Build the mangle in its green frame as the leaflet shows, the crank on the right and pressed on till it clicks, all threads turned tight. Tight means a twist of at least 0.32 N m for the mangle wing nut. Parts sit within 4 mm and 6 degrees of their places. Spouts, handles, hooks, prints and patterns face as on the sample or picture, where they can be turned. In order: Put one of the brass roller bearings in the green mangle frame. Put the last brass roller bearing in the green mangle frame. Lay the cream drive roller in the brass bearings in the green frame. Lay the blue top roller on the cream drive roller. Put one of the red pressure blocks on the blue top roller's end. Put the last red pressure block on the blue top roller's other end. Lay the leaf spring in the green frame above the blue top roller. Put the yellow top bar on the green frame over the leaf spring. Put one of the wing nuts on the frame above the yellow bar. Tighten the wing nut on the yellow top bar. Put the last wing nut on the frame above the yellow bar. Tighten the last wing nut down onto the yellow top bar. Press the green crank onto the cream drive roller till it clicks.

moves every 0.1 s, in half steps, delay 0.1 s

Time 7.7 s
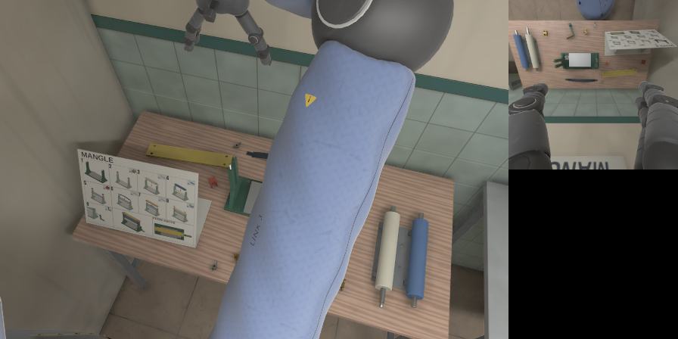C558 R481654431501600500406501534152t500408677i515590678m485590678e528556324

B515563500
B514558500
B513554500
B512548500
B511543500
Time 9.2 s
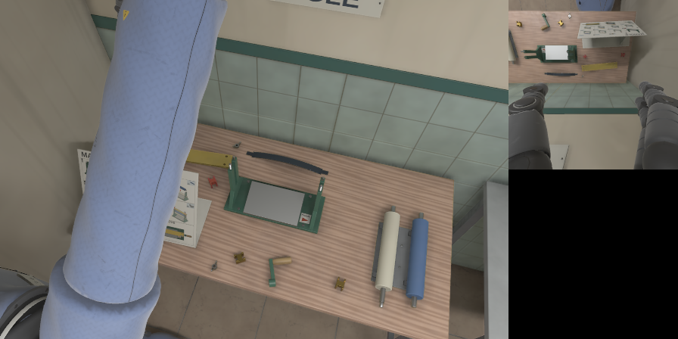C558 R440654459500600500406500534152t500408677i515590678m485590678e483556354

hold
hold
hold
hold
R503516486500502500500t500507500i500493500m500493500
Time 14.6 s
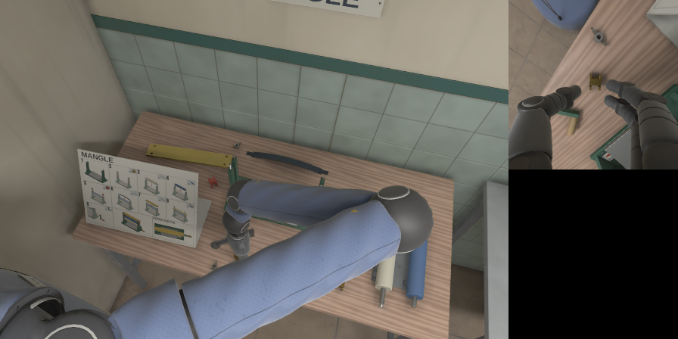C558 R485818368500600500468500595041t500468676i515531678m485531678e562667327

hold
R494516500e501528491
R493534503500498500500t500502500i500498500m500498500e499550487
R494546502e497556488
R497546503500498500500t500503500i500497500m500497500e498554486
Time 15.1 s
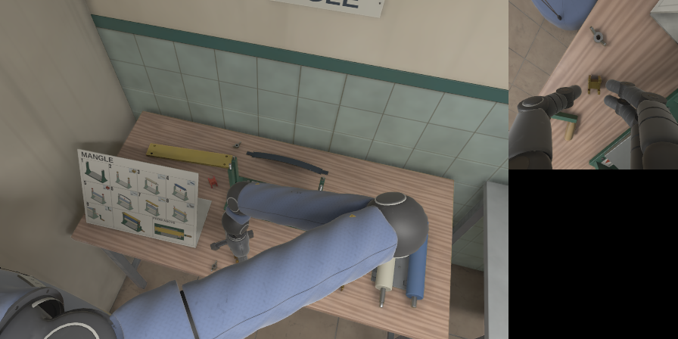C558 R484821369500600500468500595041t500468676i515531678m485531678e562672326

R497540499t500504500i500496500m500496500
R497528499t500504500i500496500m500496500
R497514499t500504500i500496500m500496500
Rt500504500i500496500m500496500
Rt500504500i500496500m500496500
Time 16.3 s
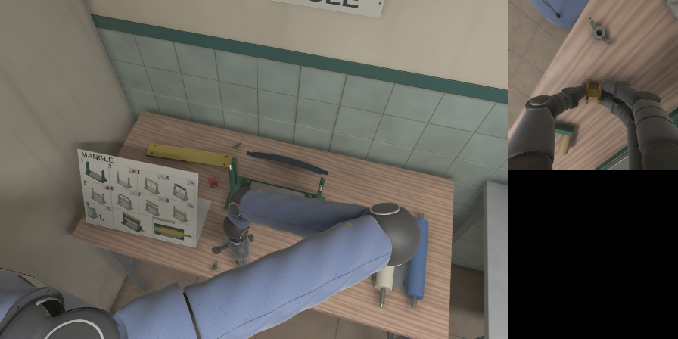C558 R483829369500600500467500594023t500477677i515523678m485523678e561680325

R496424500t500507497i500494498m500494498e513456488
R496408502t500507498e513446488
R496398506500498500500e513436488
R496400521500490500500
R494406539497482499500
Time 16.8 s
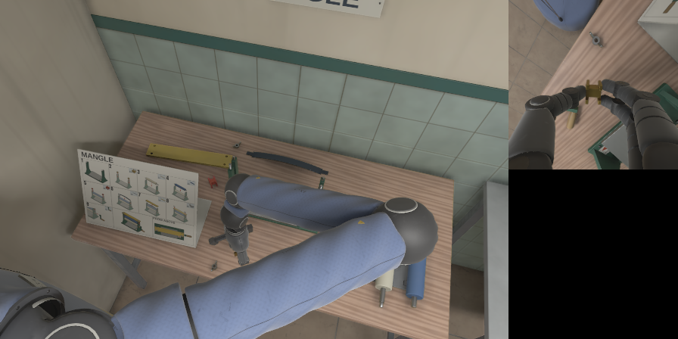C558 R483809370500600501466499594022t500478676i515522678m485522678e565667322

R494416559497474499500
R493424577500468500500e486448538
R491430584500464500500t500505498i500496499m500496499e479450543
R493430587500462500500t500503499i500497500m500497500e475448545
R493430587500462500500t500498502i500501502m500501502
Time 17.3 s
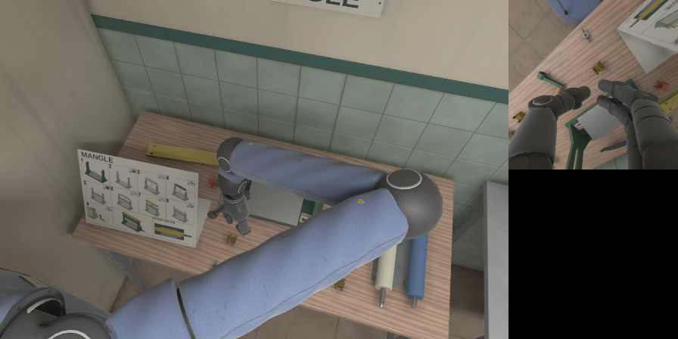C558 R482788386500600500445500583010t500484674i515517676m485517676e562653329

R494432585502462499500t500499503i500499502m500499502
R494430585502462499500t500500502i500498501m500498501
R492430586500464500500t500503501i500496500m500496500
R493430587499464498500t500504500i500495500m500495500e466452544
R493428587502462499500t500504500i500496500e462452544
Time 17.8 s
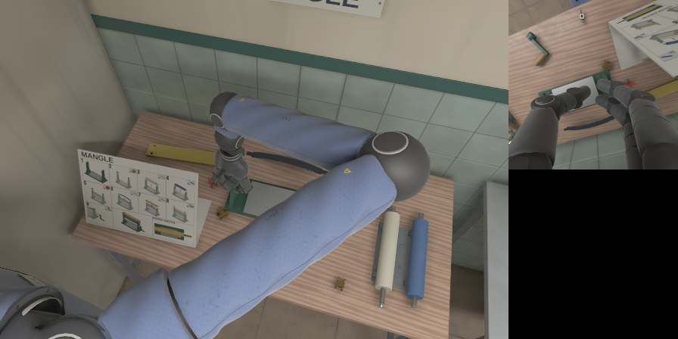C558 R481770409499600500420499560007t500485676i515515678m485515678e555641340

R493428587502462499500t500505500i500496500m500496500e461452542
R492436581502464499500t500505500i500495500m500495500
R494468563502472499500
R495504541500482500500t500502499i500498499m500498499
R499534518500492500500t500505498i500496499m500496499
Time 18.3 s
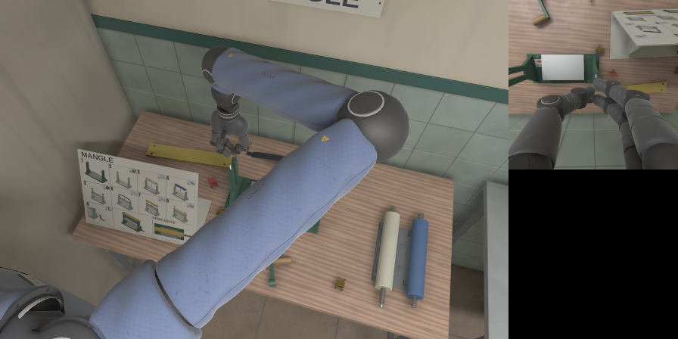C558 R480754430499600500405499532000t500492676i515508678m485508678e545629351

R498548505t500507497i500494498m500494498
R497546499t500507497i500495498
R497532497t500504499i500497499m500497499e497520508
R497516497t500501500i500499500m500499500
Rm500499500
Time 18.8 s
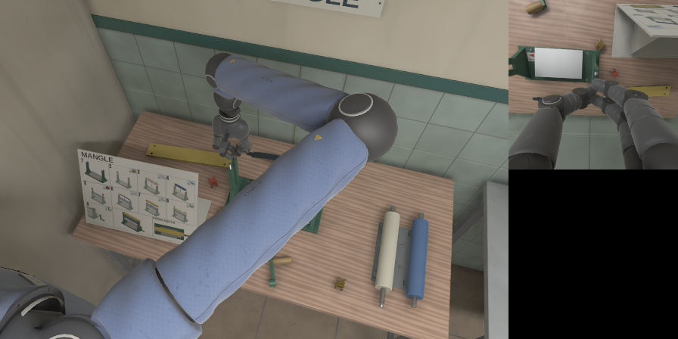C558 R480764433499600500404499528000t500494675i515506677m485506677e543635355

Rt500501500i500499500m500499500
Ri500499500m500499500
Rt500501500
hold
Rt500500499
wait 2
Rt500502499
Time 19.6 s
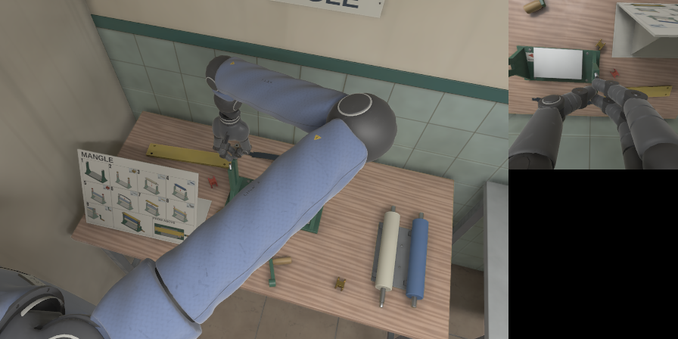C558 R480766433499600500404499528000t500492676i515506678m485506678e543636355

Ri500498499m500498499
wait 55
R494498481500486500500t500502500
R493498462500468500500t500496500i500504500m500505500
R492500438502450499500t500484501i500516501m500516501
R492502423502438499500t500479500i500522500m500517500e523486467
R490502413499432498500t500478500i500522500m500522500
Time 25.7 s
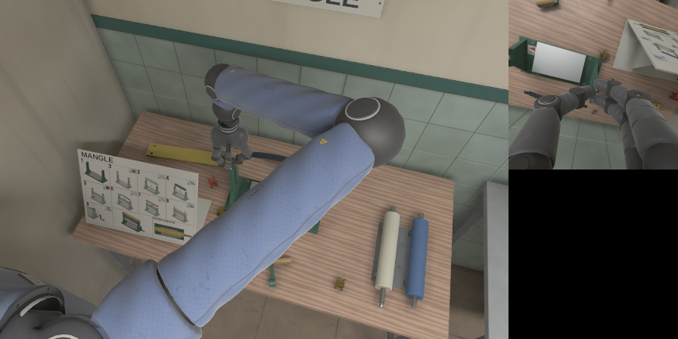C558 R479766424499600500400499502007t500484677i515514678m485514678e546635351

R490500413499430498500
R487502415500428500500t500493500
R489506416500428500500e522492465
R489516427500430500500m500501500e517496473
R488526440503430501500e515508479
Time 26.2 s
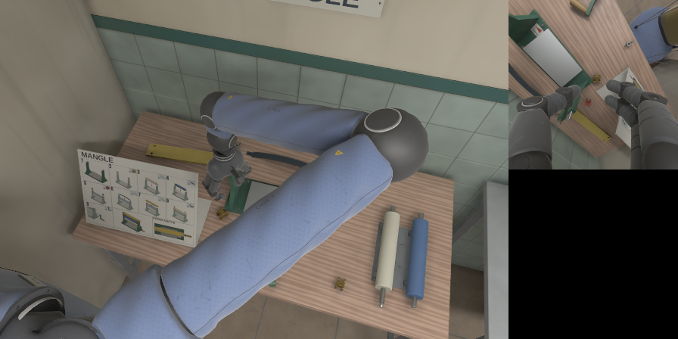C558 R477768402500600500419500441043t500467676i515532678m485532678e552631342

R485540459504432500500e517530484
R488552477507438501500e524566479
R487566495510440503500e523578482
R489576509510442504500
R485584521512442508500
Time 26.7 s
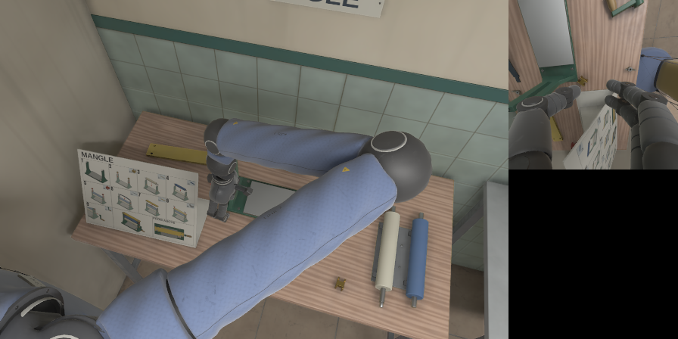C558 R475782395497600505466504406043t500467676i515532678m485532678e556641338

R484592530513442510500
R485594532513442510500e503564501
R486592534511442511500
R487582531509448511500e503576492
R491572525509456511500e505578485
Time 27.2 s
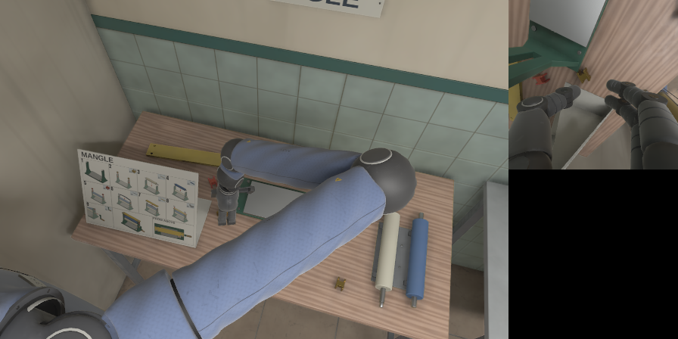C558 R471804402486599508512510401043t500466676i515532678m485532678e555657341

R494554518506468508500
R495536515505478507500
R495516509
hold
hold
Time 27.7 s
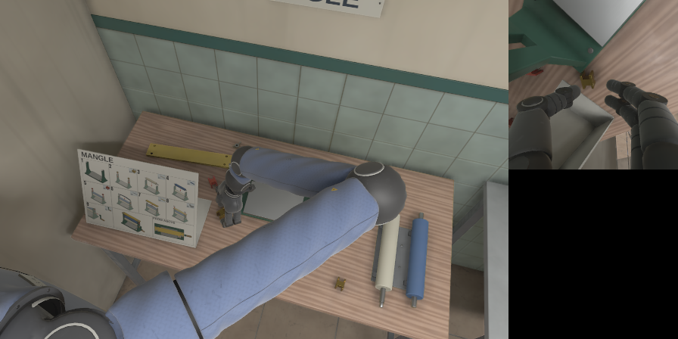C558 R469818407477597507537515408043t500467676i515532678m485532678e554669341

R499496498500500500500
hold
hold
hold
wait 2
R489512509
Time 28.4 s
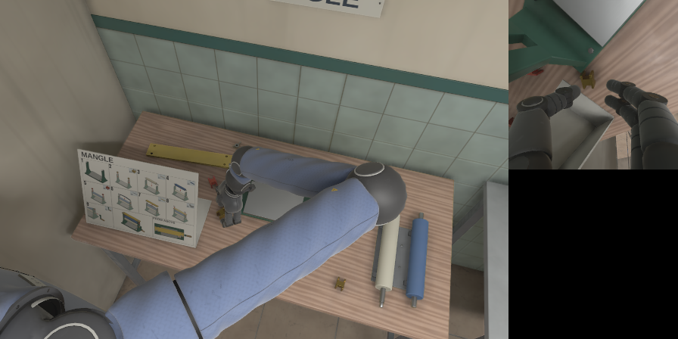C558 R469817407476597507537515408043t500467676i515532678m485532678e554668340

R482530520
R482540520
R488540513t500503500i500497500m500497500
R492534508i500498500m500498500
R494530502i500497500m500497500
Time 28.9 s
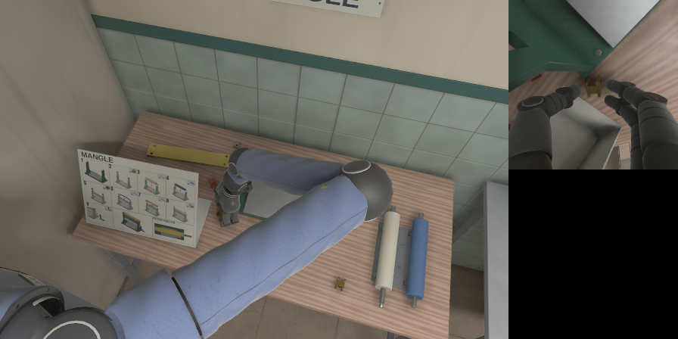C558 R467826411476597507537515408041t500468676i515531678m485531678e551674345

R498516501t500503500i500498500m500497500
Rt500500501i500501500m500501500
Rt500503499i500499500m500498499
R497502499t500507498i500495500m500495499
Rt500511496i500492499m500491498
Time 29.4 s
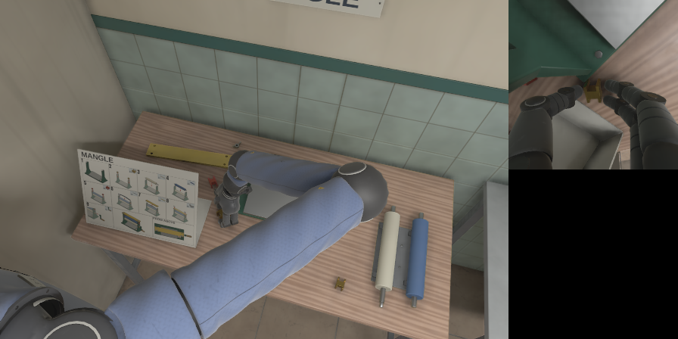C558 R466829411477597507537515408035t500471676i515528677m485529677e549677346

hold
Rt500507498i500494499m500493498
Rt500506499
Rm500494499
Rm500493499
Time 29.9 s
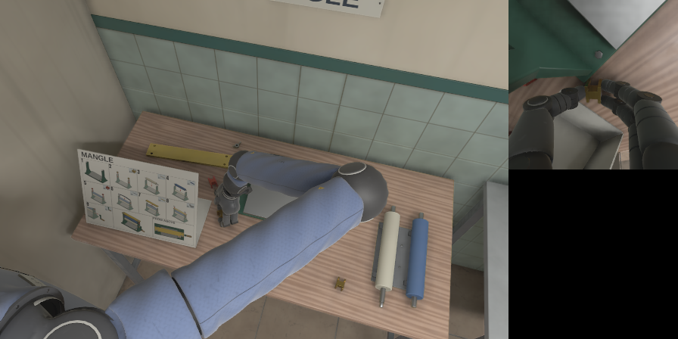C558 R466829412477597507537515408023t500477675i515522676m485524677e549677346

Rt500507499
Rt500507498i500496499
Rm500493498
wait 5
R498480496
R503460490e511472491
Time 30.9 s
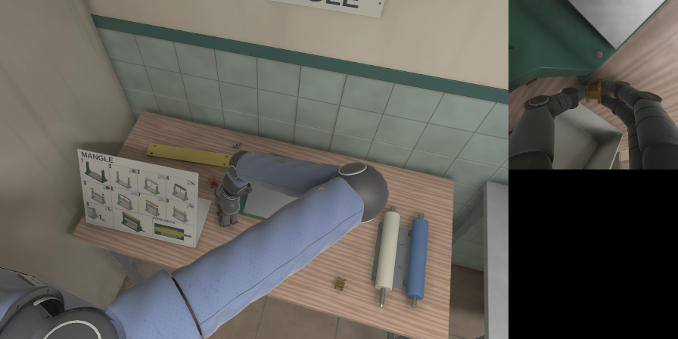C558 R466829411476597507537515408023t500478675i515522677m485524677e549677346

R511452478500508500500
R519454462500518500500t500504499i500497500m500494499
R527460445500532500500t500505499
R533462439499544498500t500506498i500495499m500492498
R529474440499556498500t500508498
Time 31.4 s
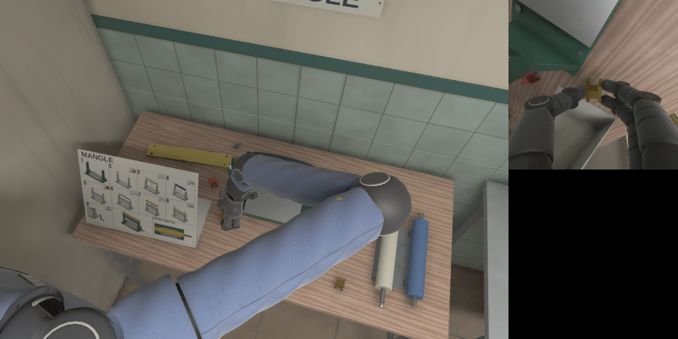C558 R472819402478597511521516403023t500478675i515522677m485524678e557671336

R521484450500566496500e528506443
R512496461498574494500i500494498m500491497e512512471
R507502469497580493500m500490497
R505506470495580493500t500508497i500493498
R504502472495578493500
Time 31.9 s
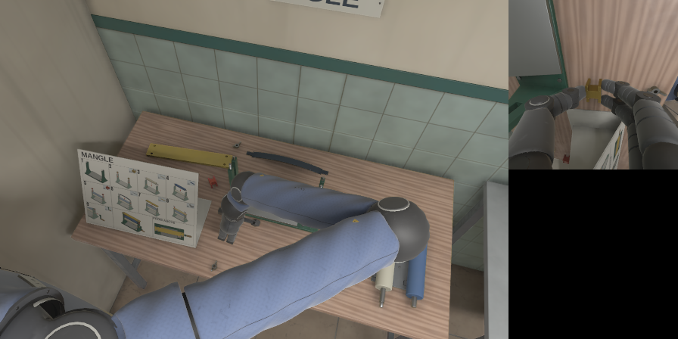C558 R477817391493598520459515410022t500478676i515522677m485524678e563673324

R505502474495578493500e482516531
R505504474493578494500e482526529
R505504476490576496500e476530531
R506504478485576495500e475524539
R506504482481576497500e469518545
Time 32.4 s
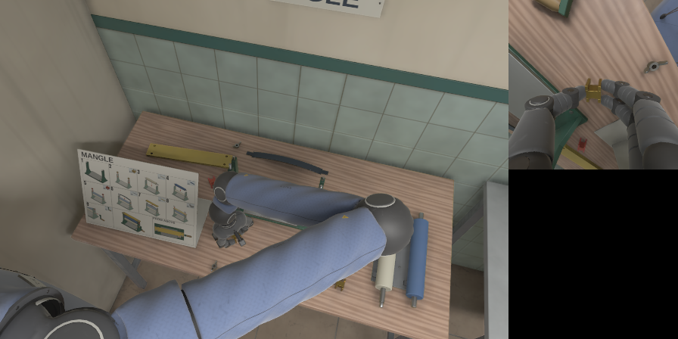C558 R480818385509599513411514456022t500478676i515522677m485524678e559680330

R504506483475576497500e470512547
R503508486470572500500e469512545
R504508490462570503500e470500547
R505510491457568505500e469486552
R506508498453564511500e469486550
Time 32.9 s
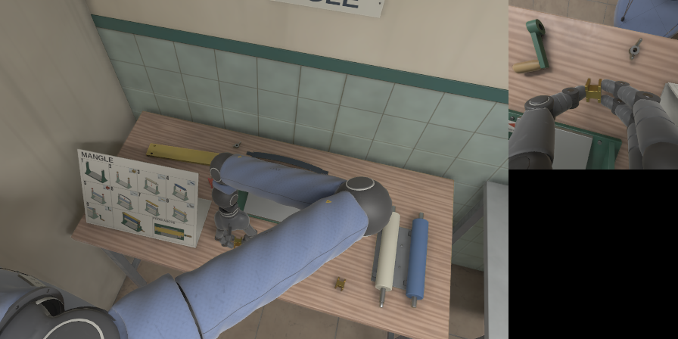C558 R481821380510598485401512512022t500478676i515522677m485524678e552682341

R504508500451558518500e472490542
R505510502452554524500e478514524
R505510502454550530500e482540509
R506512500458546535500e484550502
R505510502466540533500e480538510
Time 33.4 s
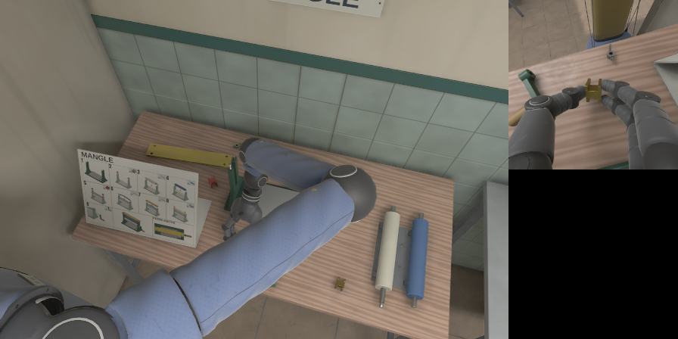C558 R482824379472579446420511558022t500478676i515522677m485524678e546684349

R504508500475532528500e481532512
R501504502484522519500
hold
R497498499499504503500
R499496498
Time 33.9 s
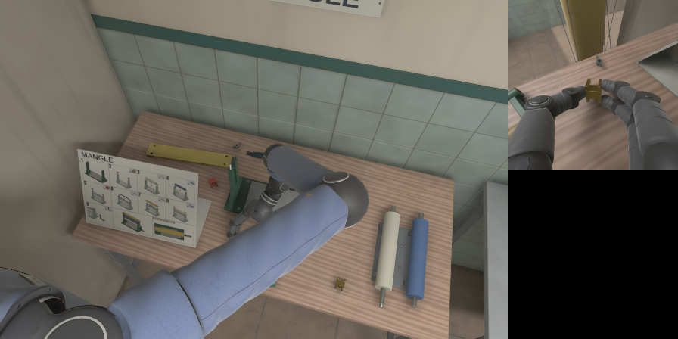C558 R482825380447563443432509572022t500478676i515522677m485524678e543691349

hold
hold
R497504499497500499500
R497510499495502498500
R497514499492504497500
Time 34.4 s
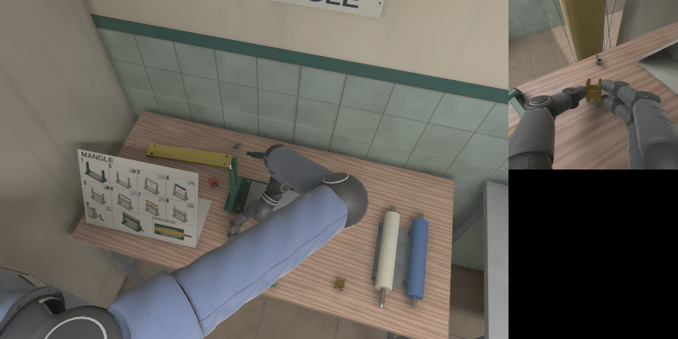C558 R483826380447562442432510573022t500478676i515522677m485524678e543692349

R499512498492504497500t500506498i500495499m500493498
R498508496t500502499i500498499m500497499
Rt500499500i500501500m500501500
Rt500498500i500503500m500503501
Rt500497500i500504500m500504501
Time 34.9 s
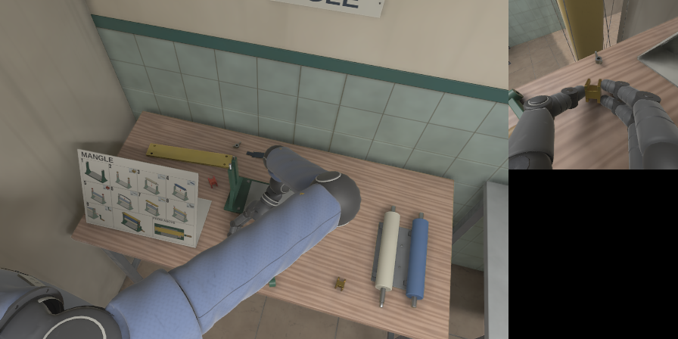C558 R483828380446561441434513574024t500476676i515522677m485524677e540694352

Rt500496500i500505500m500506501
Rt500491500i500508500m500512501
Ri500507501m500514502
Rt500494501i500506501m500515502
Rm500516503
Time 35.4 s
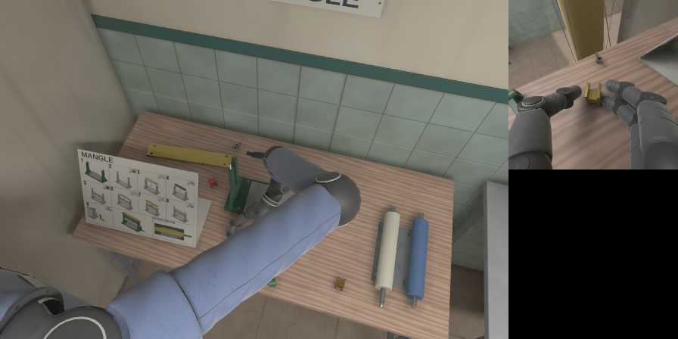C558 R483828379446560441434513574039t500467676i515531678m485526676e540694351

Rm500518503
Rt500499500m500519503
Rm500520504
Rm500521504
R496502500502500495500m500522504
R492498497515500479500m500523504
R490494496530500462500m500523504
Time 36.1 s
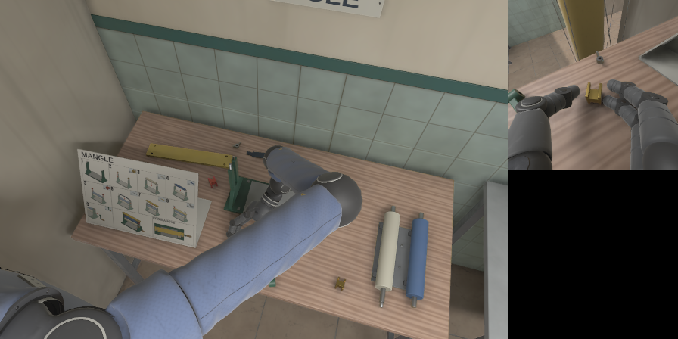C558 R483828379448563442434514574044t500465677i515533678m485530676e541694351

R491494495543500452500m500523504e566450429
R490496496548500450500m500521503
R488496496549500450500
R488498496549498452500m500513502
R488498496547498452500m500506501e506488493
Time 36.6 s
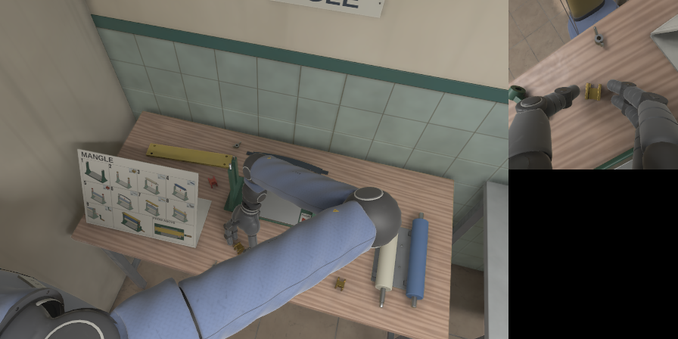C558 R483828379483595473438511578053t500465677i515533678m485549680e555683335

R489498494547498452500m500497500e492486518
R489498494547498452500m500485499e477498540
R492500490547496452500m500484498e461520553
R492500490544496454500m500487498
R492500492540498460500
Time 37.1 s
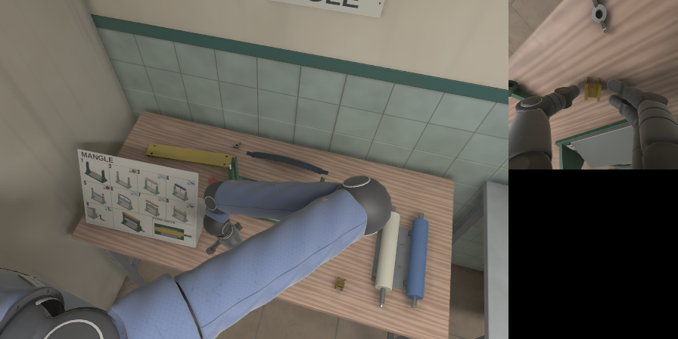C558 R482829379520597510439504579049t500465677i515533678m485540679e551682341

R492500497531498470500
R493500499517498482500
Rm500499500
hold
hold
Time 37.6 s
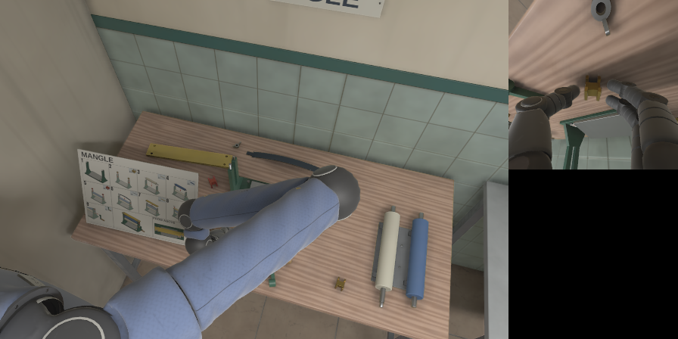C558 R482829379539587530438500579046t500465677i515533678m485534678e540691353

R496500495t500505500i500494500m500495500
R494500496500502500500
R491502495t500505500m500495500
R493502494500502500500t500505500i500494500m500495500
Rt500505500i500494500m500495500
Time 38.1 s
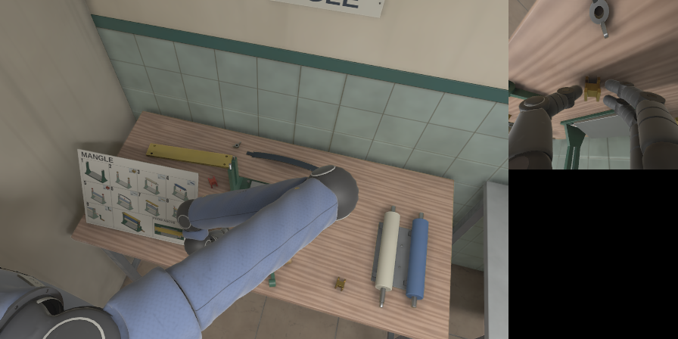C558 R481829378539587531439500579036t500470677i515529678m485529678e539692354

R497502497t500505500m500495500
Rt500505500i500494500m500495500
Rt500505500i500494500m500495500
Rt500505500i500494500m500495500
Rt500499500i500493499m500499500
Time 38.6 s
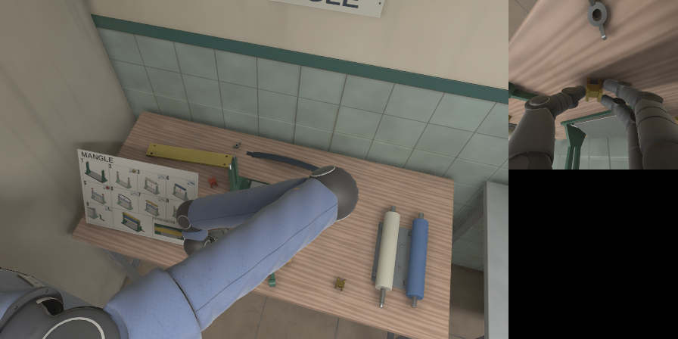C558 R481829378539587531440499580025t500477677i515527679m485523678e539692354

Rt500499500
Ri500493499m500500499
R500502496496500500500
R501496497487500512500e540472462
R504490500478500526500i500495500
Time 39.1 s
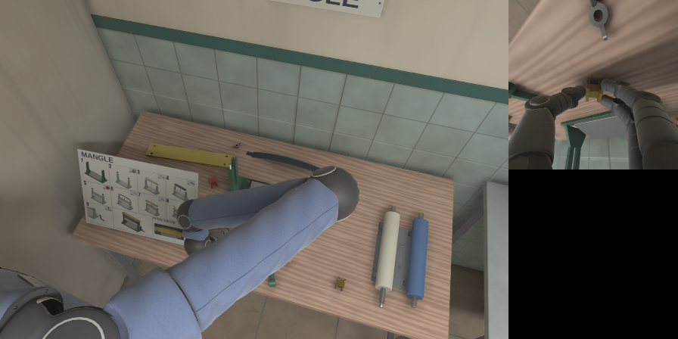C558 R481829378539587530440499580024t500476677i515523678m485523678e539692354

R506486504472500537500i500495500
R505488507467500546500t500502499i500499500
R502492510463498552500t500506498i500498499m500497499e570488387
R505494513459498558500t500510497i500496498m500494499e557530381
R511496511458498561500t500510497i500494497m500493498e535554401
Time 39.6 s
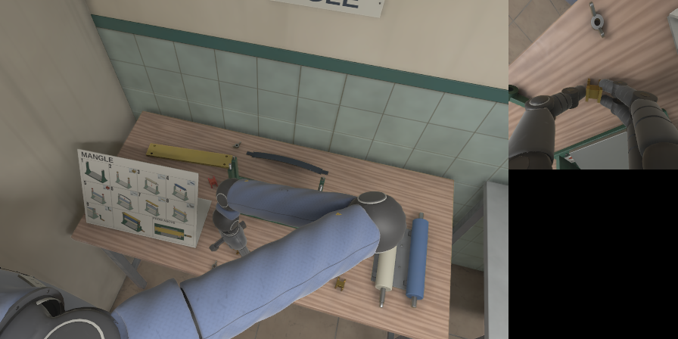C558 R482828378504600501440501580021t500478676i515519678m485522678e557683332

R513498510458500561500i500493497m500493498e513546447
R509502507459500558500i500493498m500492498
R507508508464500549500i500494498
R505510507473500539500t500507498i500496499m500494499
R501508502483500522500t500502500i500499500m500498500
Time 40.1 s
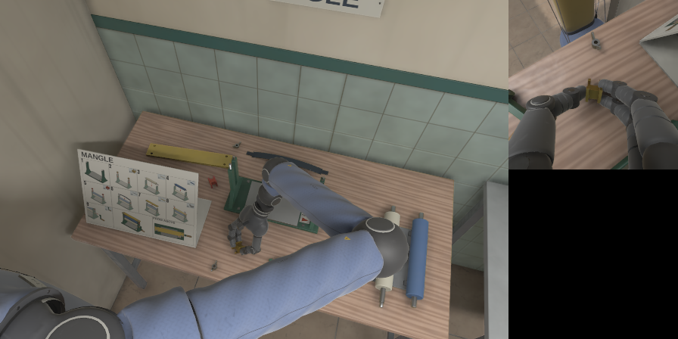C558 R483828379458585467439500580018t500479676i515518677m485521677e559693323

R499506498t500499500i500501500m500501500
Rt500498500i500503500m500502500
Rt500497499i500504500m500504500
Rt500496500i500506501m500506501
R497502499500502500500t500491500i500512501m500511501
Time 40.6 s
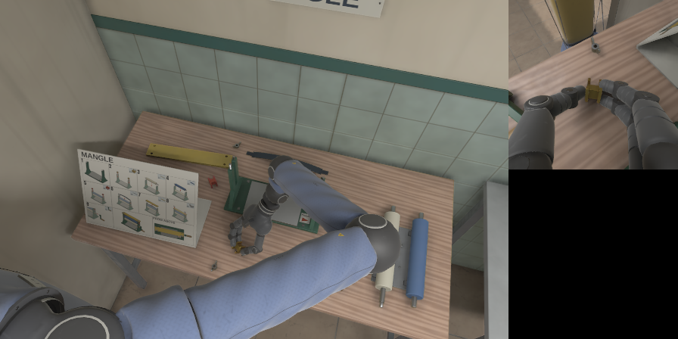C558 R483829379452580463439500580023t500475676i515520677m485522677e557695326

R497502499m500514501
R497502499500500500500t500495500m500515502
Ri500502500m500515502
Rm500514503
Rm500514503
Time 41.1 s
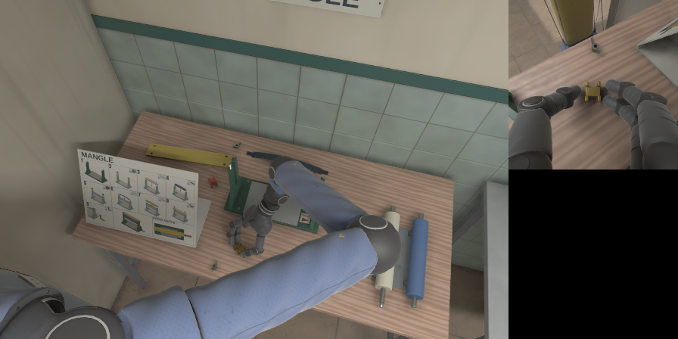C558 R483829379452580464440500580040t500468676i515531678m485530676e557695326

R497500499503500497500m500513503
R495492498515500479500m500513504
R492486497529498460500
R490482496538498450500m500507503e523468471
R490480496540500449500m500493499e515474483
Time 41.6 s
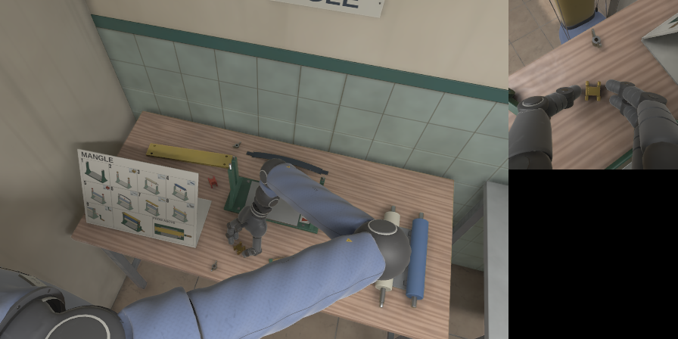C558 R483828379469592475439500579046t500468676i515531678m485543680e560692322

R492482497537500452500m500489498e506484498
R495484498531500459500m500489498
R495490498519498477500
hold
R499500498501500497500
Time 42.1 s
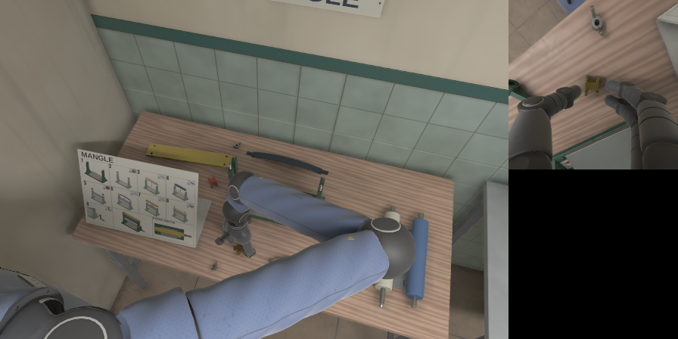C558 R483825379500600500438500579041t500468676i515531678m485532678e561689321

R499498498
hold
hold
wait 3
R494508496500498500500t500501500m500499500
R492518490t500504499i500497499m500496499
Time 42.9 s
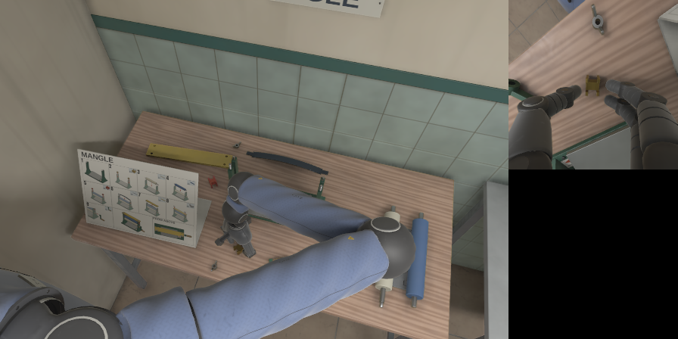C558 R483825379500600500438500579041t500468676i515531678m485532678e561689321

R492524492501498502500t500504500i500496500m500495500
R497522497t500504500m500495500
R499514498500500500500t500503501i500497501m500496501
Rt500504500i500496500m500495500
Rt500504500i500496500m500495500
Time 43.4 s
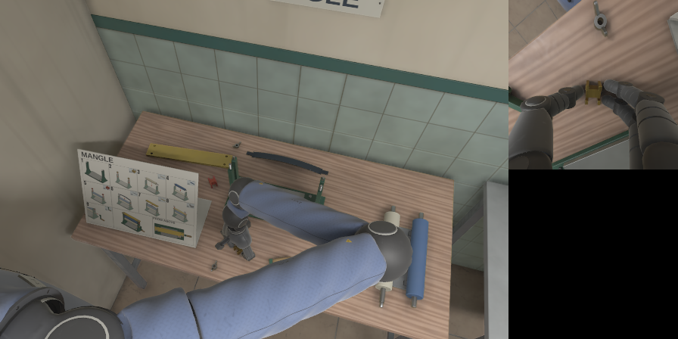C558 R482831378500600500437500578032t500472676i515527678m485526678e560692321

Rt500505500i500495500m500494500
Ri500496500m500495500
Rt500501500i500496500m500495500
R497496499i500499500m500498500
R497478499t500504498i500498499m500497498
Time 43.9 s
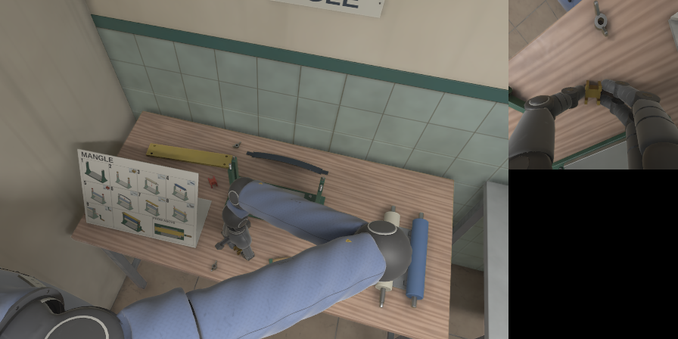C558 R482831378500600500437500578023t500476677i515522678m485521679e560692321

R497454499t500508498i500496499m500495498e509472496
R498432501500496500500t500509497i500495498m500494497
R497418499500492500500m500494498
R497404499500488500500i500494498
R496390500500484500500e515438494
